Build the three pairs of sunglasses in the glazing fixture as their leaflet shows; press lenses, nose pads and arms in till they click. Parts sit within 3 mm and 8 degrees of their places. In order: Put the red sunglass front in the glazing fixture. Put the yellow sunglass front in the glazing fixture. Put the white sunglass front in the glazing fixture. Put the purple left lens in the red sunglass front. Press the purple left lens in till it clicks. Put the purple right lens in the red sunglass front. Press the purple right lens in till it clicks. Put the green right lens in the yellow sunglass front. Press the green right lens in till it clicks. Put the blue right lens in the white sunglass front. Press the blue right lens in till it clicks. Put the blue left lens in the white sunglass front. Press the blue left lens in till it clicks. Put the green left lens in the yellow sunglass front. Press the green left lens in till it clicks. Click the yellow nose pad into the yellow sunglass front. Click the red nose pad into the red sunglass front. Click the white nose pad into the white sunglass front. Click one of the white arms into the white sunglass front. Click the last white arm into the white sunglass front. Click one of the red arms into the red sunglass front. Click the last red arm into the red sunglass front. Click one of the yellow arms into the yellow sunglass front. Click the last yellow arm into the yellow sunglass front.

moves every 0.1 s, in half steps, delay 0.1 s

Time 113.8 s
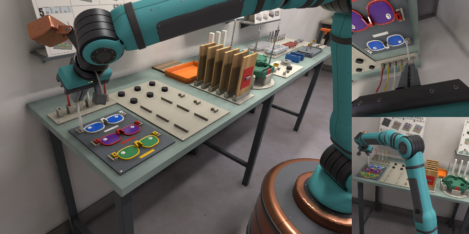C530 R437575396455579542432500427003

R500498502498500498515
hold
R502494502
R506492502
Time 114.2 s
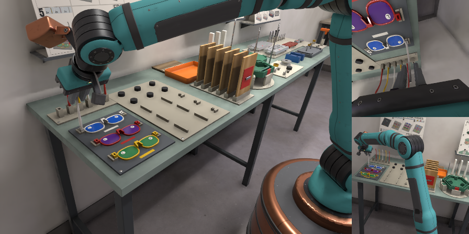C530 R436575396456580541432500427018

R504494502
hold
hold
hold
R506474496
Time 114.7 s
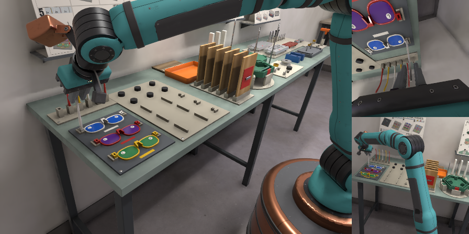C530 R436575396456580541432500427018

R512450495
R518418503
R519406525
R506430570500500502500
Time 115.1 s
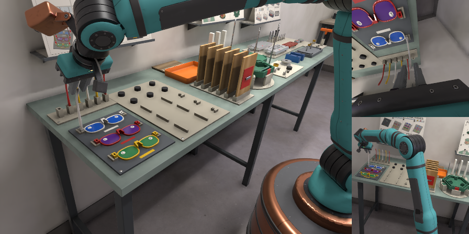C530 R438566396456580541432500427018

R493468614
R484500639
R484506641502500502500
R487506617
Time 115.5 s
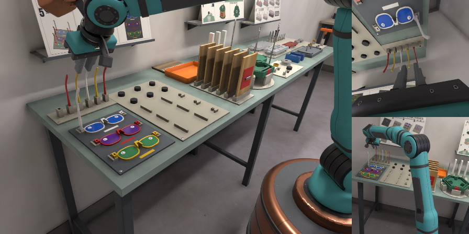C530 R437560415456580541432500427018

R493502588
R497500548
R499498520
hold
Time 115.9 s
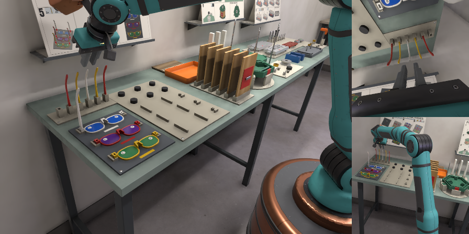C530 R435561430455579541432500427018

hold
hold
R494526508
R483552515
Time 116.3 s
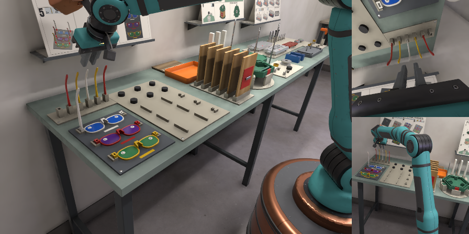C530 R435561430455579542432500427018

R477572521
R479568519
R489546515
R495526510
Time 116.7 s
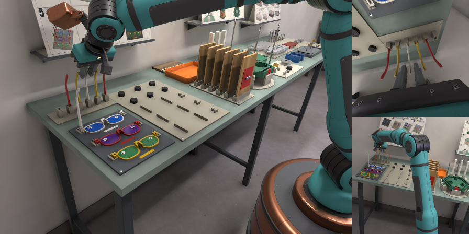C530 R431573433455579542432500427018

R498510504
hold
hold
R502496500500500500481
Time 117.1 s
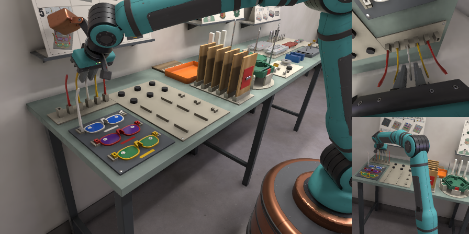C530 R431576434455579542432500427018

hold
hold
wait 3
R502476500
R502454500
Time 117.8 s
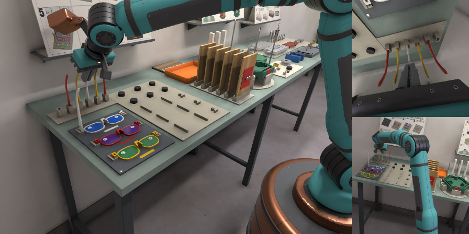C530 R431576434455579542432500427003

R502430500
R504428500
R516446493
R535468484
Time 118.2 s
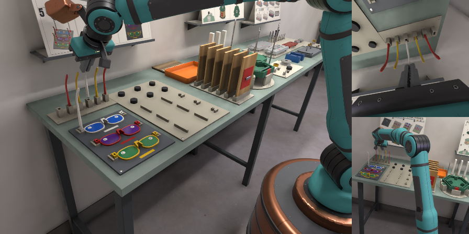C530 R431566434455579542432500427003

R568492468
R595504455
R613516450498500498500
R615520455
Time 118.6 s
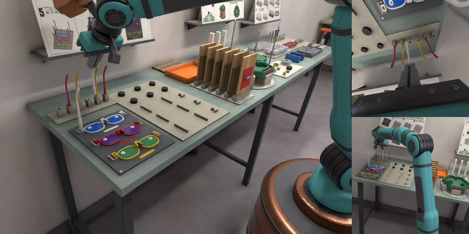C530 R440564429455579542432500427003

R598520468
R573516478
R543510490
R518504497
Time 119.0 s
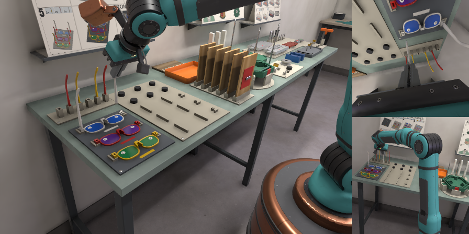C530 R458567422455579541432500427003

hold
hold
hold
R502512500
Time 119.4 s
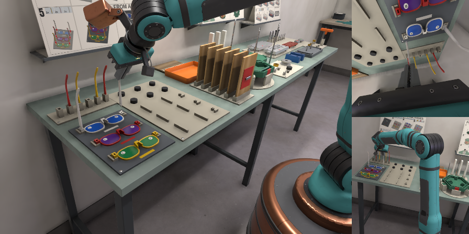C530 R460568422456580541432500427003

R502526500
R502530500
R502522500
R504516500
